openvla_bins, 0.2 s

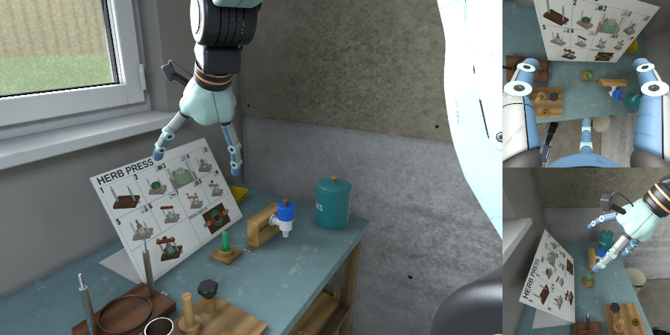R -93 -41 629, -22 64 74, 88 -20 44, 142, tips 0 -82 147, 71 41 147, -71 41 147. Base. Camera 495, -2 -94 -35

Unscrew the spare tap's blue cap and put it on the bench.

128 128 128 128 128 128 255 128 128 128 128 128 128 128 128 128 135 106 132
